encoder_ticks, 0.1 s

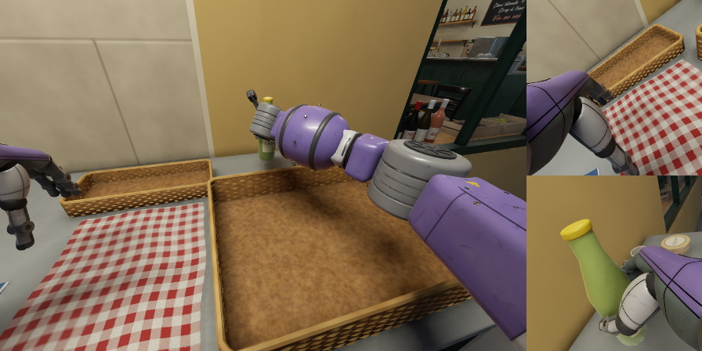R joints 123 22 -82 57 25 -65 139, 839 -194 137, 79 24 -57, 30 -96 0, 50, tips 13 15 124, 21 78 125, 3 80 125, -13 80 122. L joints 109 59 -44 118 66 -98 47, 530 240 157, 0 0 -100, -100 0 0, 96, tips 15 12 123, 21 -106 124, 4 -106 125, -12 -107 122. Torso joints 266. Base. Head -14 32. Camera 215 -23 371, 83 -21 -52, -25 -97 0
3443,2300,1115,2700,2335,1303,3633,50,13,15,124,21,78,125,3,80,125,-13,80,122,3285,2714,1545,3396,2797,931,2586,96,15,12,123,21,-106,124,4,-106,125,-12,-107,122,266,0,0,2048,1885,2406

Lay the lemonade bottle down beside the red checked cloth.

3478,2317,1117,2738,2364,1267,3615,35,18,61,107,20,54,119,4,65,122,-12,73,121,3285,2715,1545,3397,2797,930,2586,96,15,12,123,21,-106,124,4,-106,125,-12,-107,122,266,0,0,2048,1885,2407
